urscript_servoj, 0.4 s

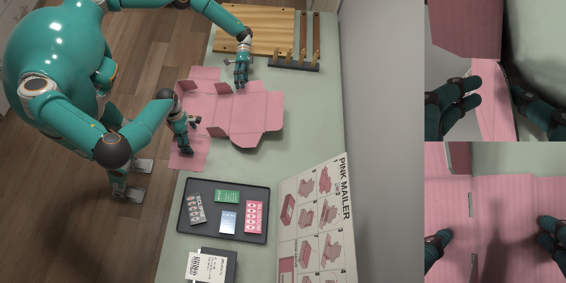R joints 108 58 -97 118 -111 68 -2, 477 -127 21, 27 -2 -96, 2 -100 3, 100, tips 0 -59 145, 12 58 147, -12 58 147. L joints 97 45 -120 41 31 71 40, 640 130 42, 8 -94 -32, 28 33 -90, 29, tips 0 23 146, 12 -23 147, -12 -23 146. Torso joints 423. Base. Camera 692 -752 1095, -11 50 -86, 99 16 -3
servoj([1.8794, 1.0097, -1.6848, 2.0586, -1.9320, 1.1868, -0.0296]) # right
rq_move(53) # right
set_thumb([0.000, -0.059, 0.145]) # right
set_index([0.012, 0.058, 0.147]) # right
set_middle([-0.012, 0.058, 0.147]) # right
servoj([1.6915, 0.7879, -2.0989, 0.7202, 0.5329, 1.2386, 0.6947]) # left
rq_move(196) # left
set_thumb([0.000, 0.023, 0.146]) # left
set_index([0.012, -0.023, 0.147]) # left
set_middle([-0.012, -0.023, 0.146]) # left
set_torso([0.423])
set_base([0.000, 0.000, 0.0000])

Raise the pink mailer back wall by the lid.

servoj([1.8648, 1.0086, -1.6906, 2.0486, -1.9421, 1.1680, -0.0340]) # right
rq_move(83) # right
set_thumb([0.000, -0.051, 0.147]) # right
set_middle([-0.012, 0.040, 0.149]) # right
servoj([1.6781, 0.7147, -2.0858, 0.6505, 0.5474, 1.2575, 0.7229]) # left
rq_move(190) # left
set_thumb([0.000, 0.025, 0.146]) # left
set_index([0.012, -0.024, 0.147]) # left
set_middle([-0.012, -0.024, 0.147]) # left
set_torso([0.422])
set_base([0.000, 0.000, -0.0001])
